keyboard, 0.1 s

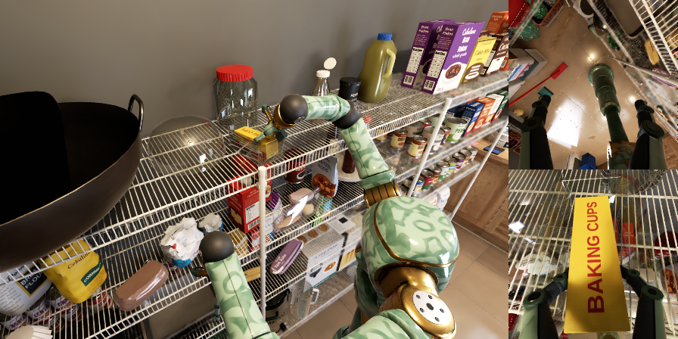R 13 360 665, -43 75 50, 76 0 65, 42, tips 0 -25 96, 0 28 97. L -82 577 318, 0 100 0, 24 0 97, 83, tips 0 50 96, 0 -49 97. Camera 2122, -1 57 82, 100 2 0

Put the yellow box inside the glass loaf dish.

R> f2 s1 k1 l1 x15
